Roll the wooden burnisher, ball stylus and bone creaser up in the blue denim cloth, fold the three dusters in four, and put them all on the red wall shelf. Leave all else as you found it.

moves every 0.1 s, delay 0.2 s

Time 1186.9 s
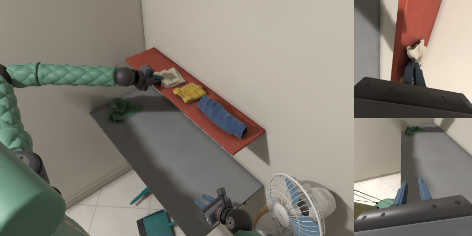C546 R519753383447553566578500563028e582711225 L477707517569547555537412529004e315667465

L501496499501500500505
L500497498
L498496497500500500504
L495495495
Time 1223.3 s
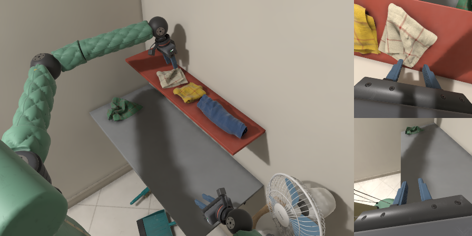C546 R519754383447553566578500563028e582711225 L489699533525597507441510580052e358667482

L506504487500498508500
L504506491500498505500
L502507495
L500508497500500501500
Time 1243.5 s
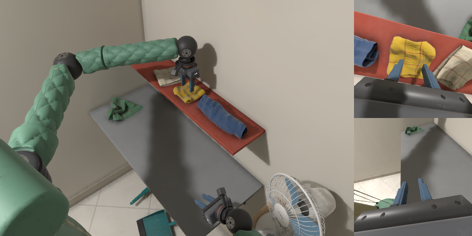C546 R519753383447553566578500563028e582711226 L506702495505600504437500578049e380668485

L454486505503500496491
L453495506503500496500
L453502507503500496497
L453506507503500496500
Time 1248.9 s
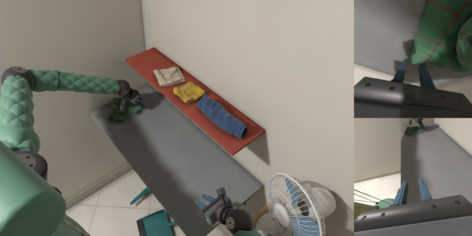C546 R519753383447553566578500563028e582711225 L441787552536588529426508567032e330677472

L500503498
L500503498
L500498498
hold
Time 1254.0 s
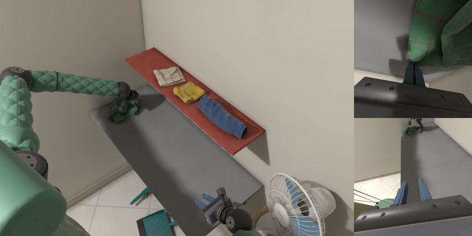C546 R519753383447553566578500563028e582711225 L438784552530586540425496566002e326676471

L497474475511497487500
L498474475509497487500
L498474474508497489500
L498473472506498493500
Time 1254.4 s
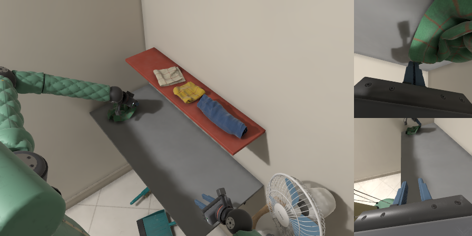C546 R519753383447553566578500563028e582711225 L437773543541575553422498563002e315671464

L500473472503500497500
L501472470500501500500
L501472469498502502500
L502472469496502503500
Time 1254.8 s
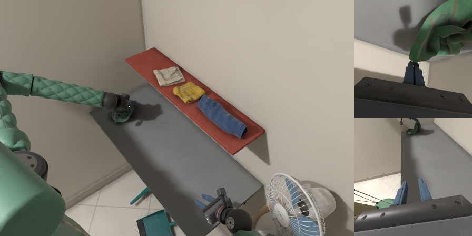C546 R519753383447553566578500563028e582711225 L436763532547565560420502561002e307667459

L502473470496502504500
L502475471497502503500e495499496
L501477474497502503500e493500495
L500483482498502502500
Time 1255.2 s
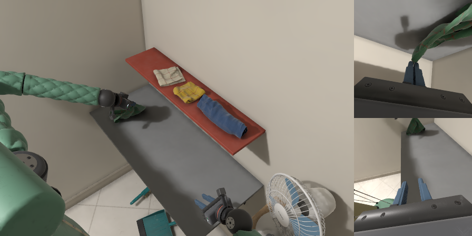C546 R519753383447553566578500563028e582711225 L437752520546569556422501563002e301663455

L500490489
L501495495
hold
hold
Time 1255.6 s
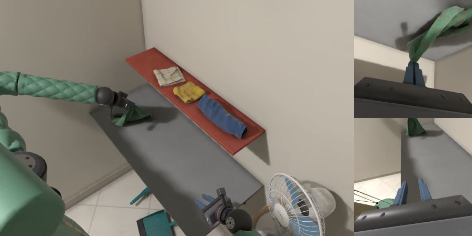C546 R519753383447553566578500563028e582711225 L438745512545572553424501564002e298662452

L499498499
hold
hold
hold
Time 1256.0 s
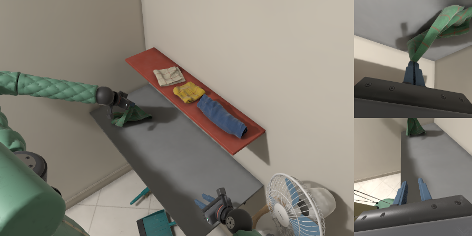C546 R519753383447553566578500563028e582711225 L438745512545572553424501564002e298662452

L500498498
L501495497499500501500
R499499500501500501500 L502491494498501502500
R498498501503500502500 L503482488497503505500
R497498502504500502500 L505474482495504507500
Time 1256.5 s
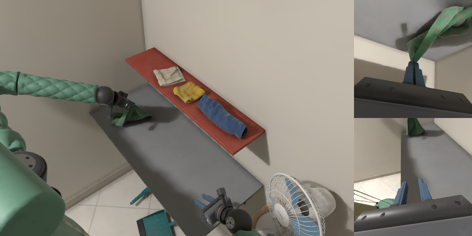C546 R519753383447553566578500563028e582711225 L438744511545573552424501564002e298662452

R497498502504500503500 L506467478494505508500
R497499503504500504500 L507464476493505509500
R497499504505500504500 L508463475493505509500
R497499504505500503500 L509464474493505509500
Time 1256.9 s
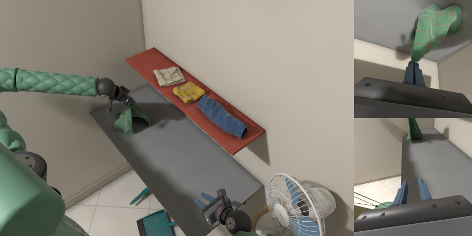C546 R518753384444548568578500563028e580714225 L440734504540581544428499569002e298661452

R496499503505500503500 L510466474493505509500
R496498504505501504500 L512467471492504509500
R497499504505501504500 L513471469492503509500
R497499503505500504500 L516473466493502508500
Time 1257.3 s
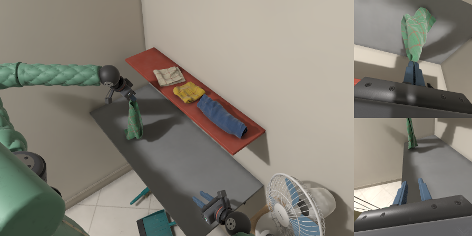C546 R517753386442540571578500563028e578720225 L444719494531589532433497574002e302662455

R497498503505500504500 L517475465493502508500
R496498503505500504500 L517476465493501508500
R496498503505500503500 L517476466493501507500
R496499503505500503500 L517477465493501507500
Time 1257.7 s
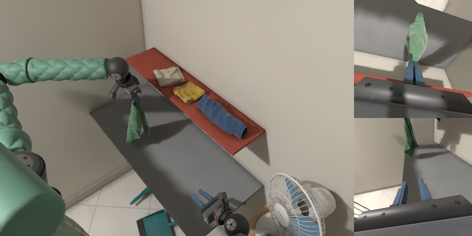C546 R516753389440531574578500563028e575727224 L451709480521595521436498576002e312665463

R497498503505500504500 L516479467493501507500e541504521
R497498503505500504500 L516482469494501506500e540503519
R496498503505500504500 L516487471495501505500e538501517
R496499504505500504500 L516492473496501505500
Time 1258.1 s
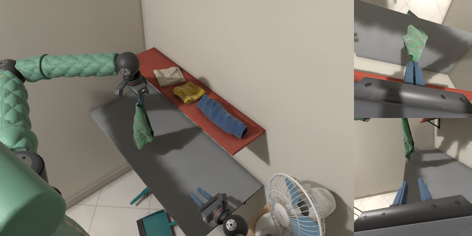C546 R515753390439523576578500563028e570735224 L459700467512599511437499577002e327667471

R497498504505500503500 L516494475497500504500
R497498503505501503500 L516496475497500503500
R497498503505501504500 L515497476497500503500
R496499503505500504500 L515496476497500503500
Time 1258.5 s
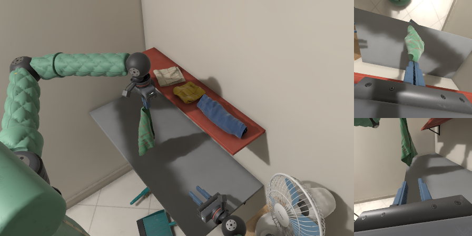C546 R513753392438515577578500563028e565743225 L466697456506600505437499578002e340667477

R497498503505500503500 L514496478497500503500
R498498502504500503500 L513497480498500503500
R498498501503500502500 L509497486499500502500
R499498500502500501500 L505498491499500501500
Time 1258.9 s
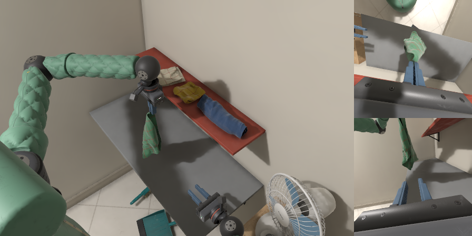C546 R512753394438506578578500563028e559751225 L472697447501600501437500578002e352669481

L501498495
hold
hold
hold
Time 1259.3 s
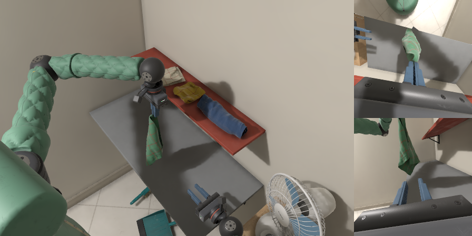C546 R512753395437504578578500563028e557754226 L474696445500600500437500578002e358669482

R500499499
hold
hold
hold
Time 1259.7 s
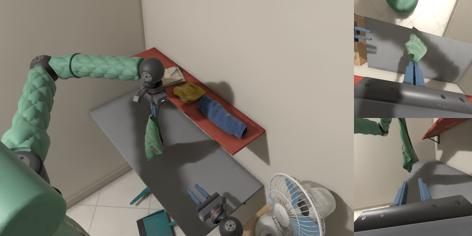C546 R512753395437504578578500563028e557754226 L474696445500600500437500578002e358669482

hold
hold
hold
hold
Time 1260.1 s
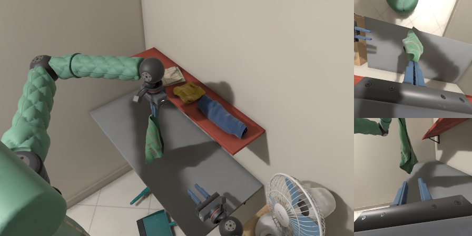C546 R512753395437504578578500563028e557754226 L474696445500600500437500578002e358669482

hold
hold
hold
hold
